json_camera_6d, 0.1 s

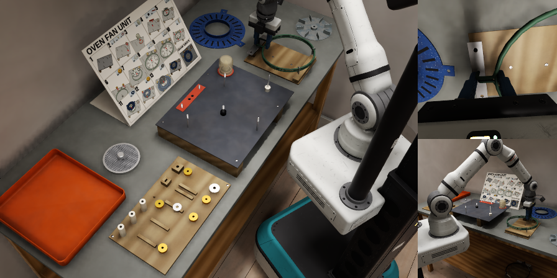R 205 -371 1709, 0 61 79, 84 44 -33, 39. Base. Camera 1170, 0 -61 -79
{"arm": {"position": [0.205, -0.371, 1.709], "rotation": [0.549, -0.660, 0.513, 0.836, 0.437, -0.332], "gripper": 0.039}, "base": [0.000, 0.000, 0.000]}

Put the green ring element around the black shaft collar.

{"arm": {"position": [0.198, -0.389, 1.670], "rotation": [0.549, -0.659, 0.515, 0.836, 0.432, -0.338], "gripper": 0.027}, "base": [0.000, 0.000, 0.001]}
